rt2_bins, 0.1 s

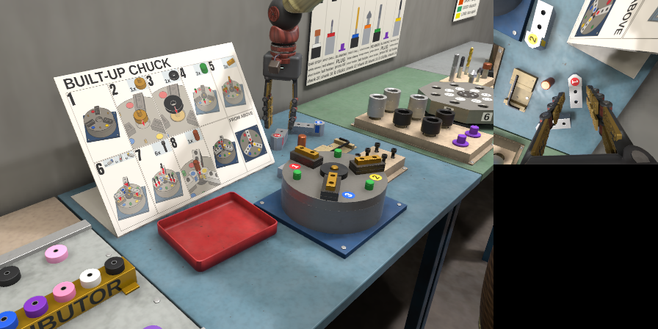R 772 134 71, 0 0 -100, 75 67 0, 48. Camera -93 780 507, 75 -47 -47, -53 -85 1

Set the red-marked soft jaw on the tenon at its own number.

0 128 128 120 128 128 128 163
